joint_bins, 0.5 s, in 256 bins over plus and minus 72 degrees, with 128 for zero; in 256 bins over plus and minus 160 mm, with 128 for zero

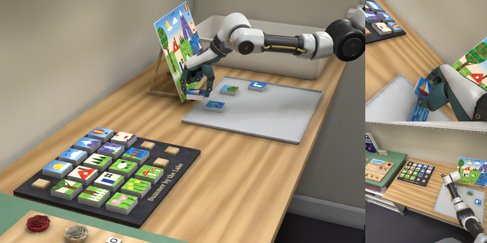R joints 34 12 63 -6 -64 28, 611 -387 69, 0 0 -100, 86 -51 0, 29, tips 15 17 124, 15 77 125, 7 45 63, -10 43 56, -22 42 51. Torso joints 399. Base. Camera 1179 1060 686, -31 -85 -42, -94 33 3

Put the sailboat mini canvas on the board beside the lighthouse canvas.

128 127 128 127 128 128 37 128 128 128 128 128 128 128 128 128 128 128 128 128 128 128 128 155 162 125
